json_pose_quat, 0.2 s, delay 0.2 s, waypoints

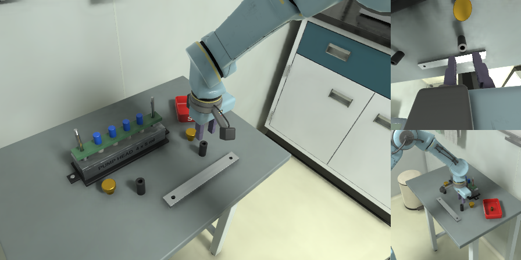R 604 0 82, 0 0 -100, -2 -100 0, 28. Camera 297 335 527, 50 -52 -69, -65 -75 8
{"arm": {"position": [0.604, 0.000, 0.082], "rotation": [0.001, 1.000, -0.010, -0.001], "gripper": 0.028}}

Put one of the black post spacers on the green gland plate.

{"arm": {"position": [0.602, -0.001, 0.066], "rotation": [0.002, 1.000, -0.010, -0.001]}}
